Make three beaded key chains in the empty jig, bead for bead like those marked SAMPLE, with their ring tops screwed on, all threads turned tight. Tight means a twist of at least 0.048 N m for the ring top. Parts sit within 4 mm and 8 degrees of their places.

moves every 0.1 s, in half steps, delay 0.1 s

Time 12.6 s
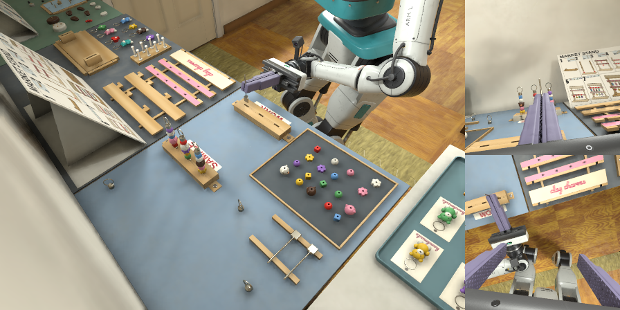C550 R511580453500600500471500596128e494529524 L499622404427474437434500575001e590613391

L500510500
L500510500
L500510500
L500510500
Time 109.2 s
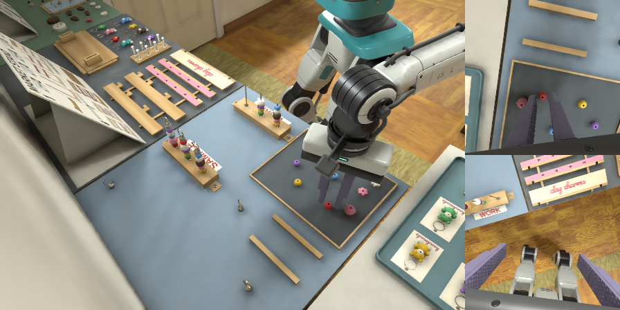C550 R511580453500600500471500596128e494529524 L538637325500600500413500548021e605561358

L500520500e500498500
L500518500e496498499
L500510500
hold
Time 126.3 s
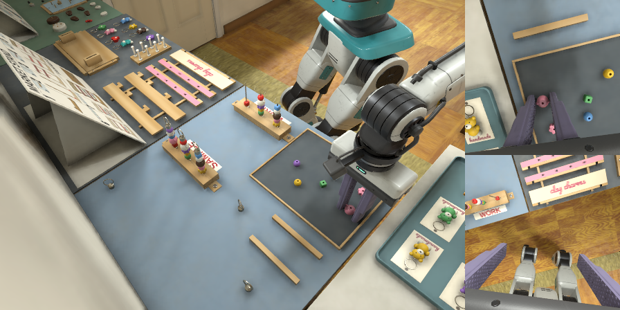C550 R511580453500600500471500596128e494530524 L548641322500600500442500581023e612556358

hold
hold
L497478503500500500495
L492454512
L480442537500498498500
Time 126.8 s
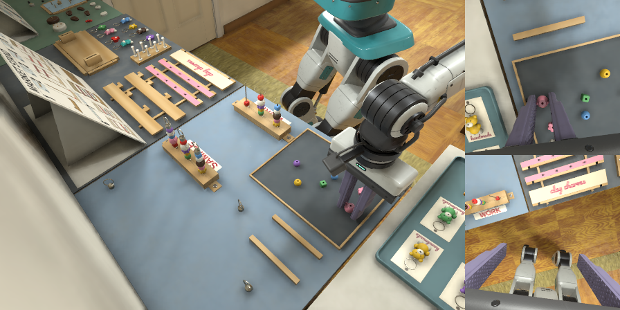C550 R511580453500600500471500596128e494530524 L548638323500600500442500581022e612555358

L461442564502496498500
L446456586502496500500
L438472598502496500500e474506496
L437480603500494500500e462512496
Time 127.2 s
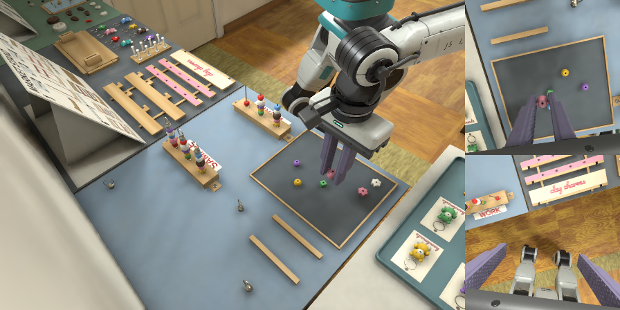C550 R511580453500600500471500596128e494530524 L539627338500600500439500580022e612555358

L435482603500494500500e452516497
L437484603502496500500e444522498
L435480603502496500500e434520501
L435482603502496500500
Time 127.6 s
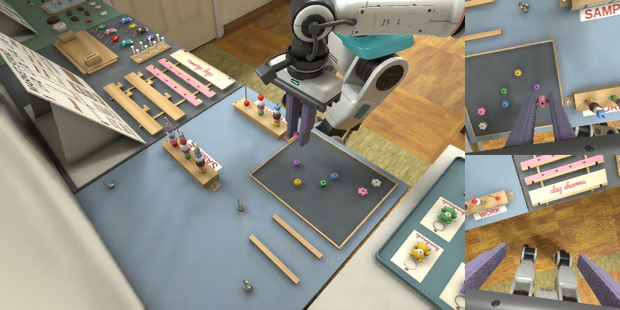C550 R511580453500600500471500596128e494529524 L525623361500600499436501577022e601558358

L437482603502496500500
L437482603500494502500
L437482603500494502500
L438482598
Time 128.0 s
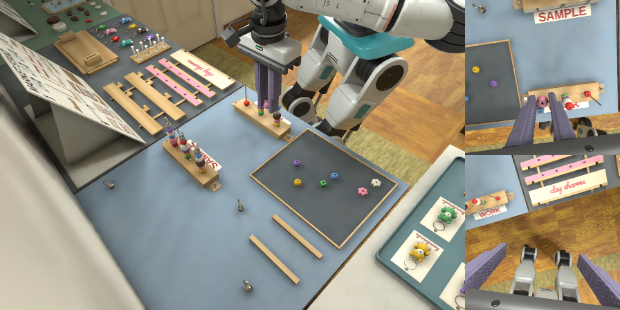C550 R511580453500600500471500596128e494529524 L509618387500600500433500574022e578564361

L443484591502496500500
L455488572
L470492548500498500500e457496520
L486494522
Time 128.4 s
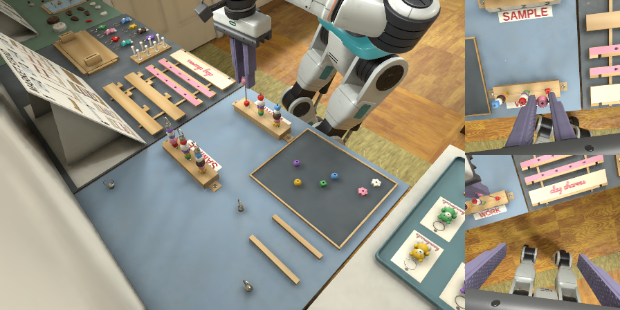C550 R511580453500600500471500596128e494529524 L500616402501600500431501573022e565565367

L497498507
L500500500
hold
L500502500
L505510503500500502500
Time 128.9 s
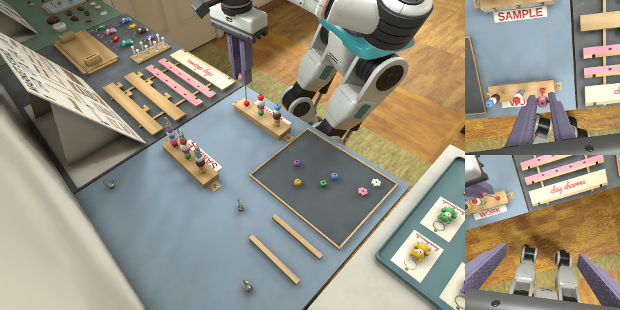C550 R511580453500600500471500596128e494529524 L498615403501600500431500573022e562564368

L510516506
L510516506
L505514503
L500512500
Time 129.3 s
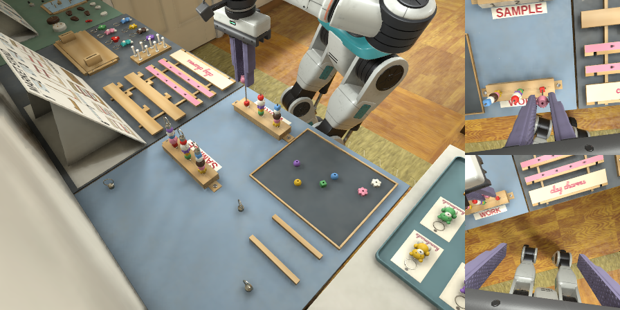C550 R511580453500600500471500596128e494529524 L500618404500600500431500573022e564566368

L500510500
hold
L500502500
L500502500
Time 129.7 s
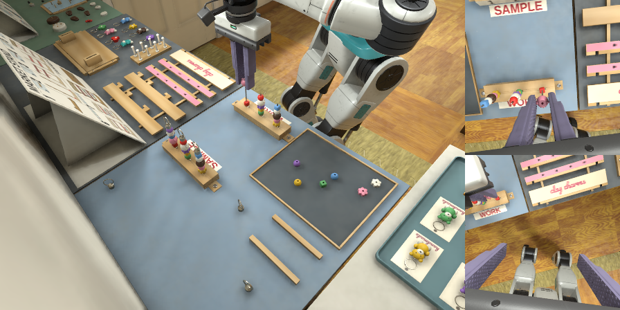C550 R511580453500600500471500596128e494529524 L500620405500600500431500573022e564567368

hold
L500504500
L500518500
L500534500
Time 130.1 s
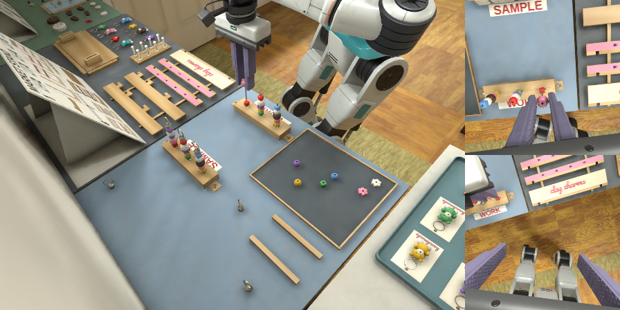C550 R511580453500600500471500596128e494529524 L500621405500600500431500573022e564567368

L500548500
L500552500
L500540500
L500526500500500502511
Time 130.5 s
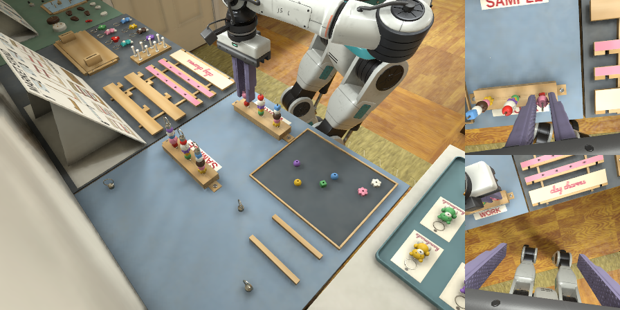C550 R511580453500600500471500596128e494529524 L500631405500600500431500572022e565571368

L500512500
hold
hold
hold
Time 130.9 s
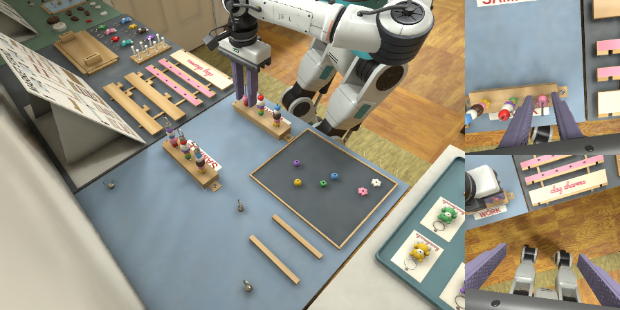C550 R511580453500600500471500596128e494529524 L500633405499600500431499572033e566572368

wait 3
L500480500
L500454500
L502424498
L506404490
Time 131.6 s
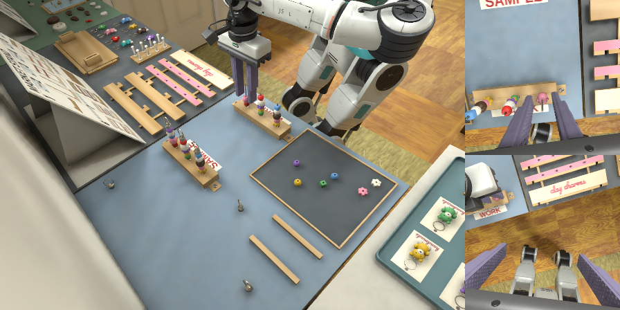C550 R511580453500600500471500596128e494529524 L500629405499600500431499573033e566570368

L526416463
L549442435500500498487e554464469
L563482418
L568514411500502498500
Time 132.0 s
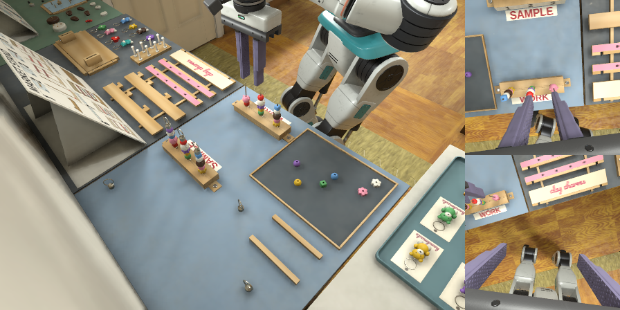C550 R511580453500600500471500596128e494529524 L507611394499600500431499572033e577562362

L569528408
L569528408500502500500
L569530408
L569530408500502498500
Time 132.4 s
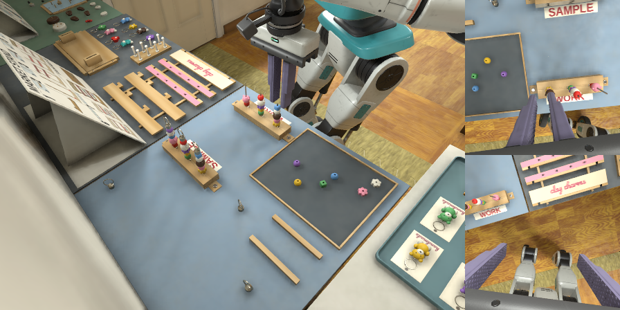C550 R511580453500600500471500596128e494529524 L521616377499600500432499573020e593559358

L567534409500502498500
L566538411
L563546418500502500500
L557550425
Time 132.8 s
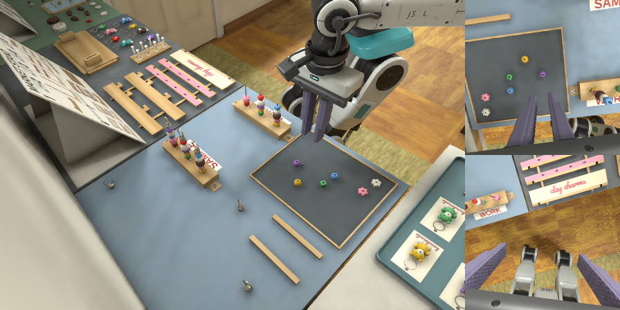C550 R511580453500600500471500596128e494529524 L536623357500600501433500574020e611554358

L541542445498502498500
L525530466
L512514483
hold
